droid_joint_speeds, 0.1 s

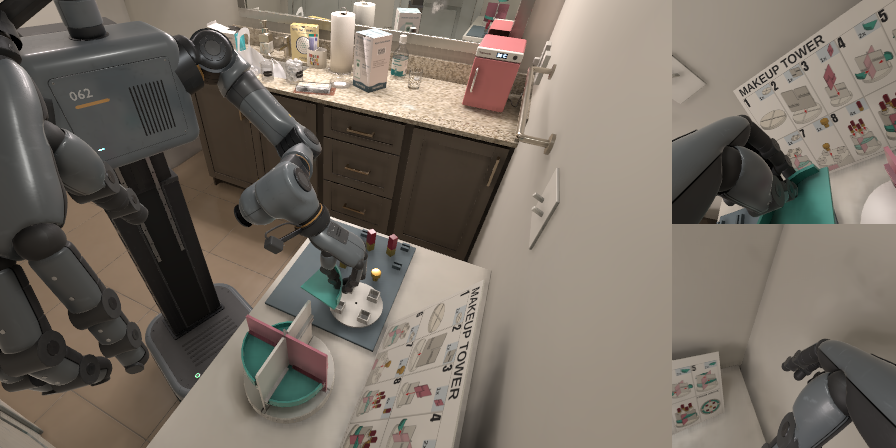R joints 103 49 -58 48 -107 94 -128, 702 -169 578, -2 23 -97, 86 -49 -14, 96, tips 17 -13 122, 29 106 123, 6 107 125, -18 107 121. L joints 40 27 -41 98 11 -102 80, 627 136 231, 1 -1 -100, -82 -58 0, 0, tips 17 -39 123, 24 -54 124, 6 -52 124, -13 -42 56. Torso joints 769. Camera 910 -172 769, -52 52 -68, 69 72 3

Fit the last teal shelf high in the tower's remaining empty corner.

[0.01, -0.01, 0.00, 0.02, -0.01, 0.01, 0.03, 0.00, 0.000, 0.000, 0.000, 0.000, 0.000, 0.000, 0.000, 0.000, 0.000, 0.000, 0.000, 0.000, 0.42, -0.55, -0.12, -1.21, -0.10, 0.13, 0.60, 1.00, 0.000, 0.000, 0.000, 0.000, 0.000, 0.000, 0.000, 0.000, 0.000, 0.000, 0.000, 0.000, 0.001]
